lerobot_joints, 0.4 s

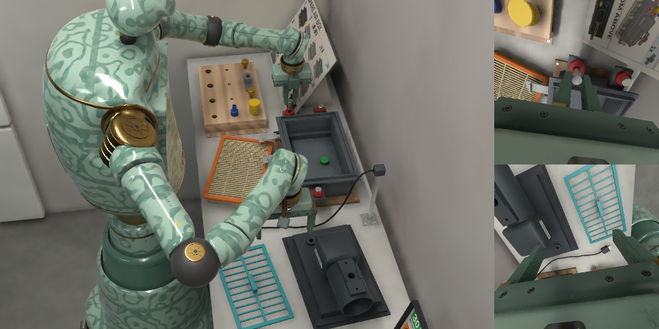R joints 69 68 -66 122 120 -116 -2, 390 -309 219, 1 0 -100, -100 -5 -1, 110. L joints 49 39 -44 99 106 -133 4, 475 255 141, 0 0 -100, 100 6 0, 16. Torso joints 362. Base. Camera 245 -1229 1397, 4 70 -72, 100 -7 -1
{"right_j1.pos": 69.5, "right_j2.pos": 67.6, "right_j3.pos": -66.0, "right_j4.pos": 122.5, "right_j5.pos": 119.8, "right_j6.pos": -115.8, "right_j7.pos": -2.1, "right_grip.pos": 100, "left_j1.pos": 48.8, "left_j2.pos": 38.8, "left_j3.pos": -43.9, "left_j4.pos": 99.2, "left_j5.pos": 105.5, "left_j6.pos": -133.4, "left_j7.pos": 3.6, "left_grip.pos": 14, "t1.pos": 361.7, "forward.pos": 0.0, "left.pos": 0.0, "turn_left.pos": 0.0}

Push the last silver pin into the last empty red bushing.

{"right_j1.pos": 69.5, "right_j2.pos": 67.4, "right_j3.pos": -66.1, "right_j4.pos": 122.3, "right_j5.pos": 119.8, "right_j6.pos": -115.9, "right_j7.pos": -2.0, "right_grip.pos": 100, "left_j1.pos": 45.8, "left_j2.pos": 37.3, "left_j3.pos": -42.7, "left_j4.pos": 97.2, "left_j5.pos": 100.1, "left_j6.pos": -130.2, "left_j7.pos": -0.6, "left_grip.pos": 0, "t1.pos": 361.6, "forward.pos": 0.0, "left.pos": 0.0, "turn_left.pos": 0.0}
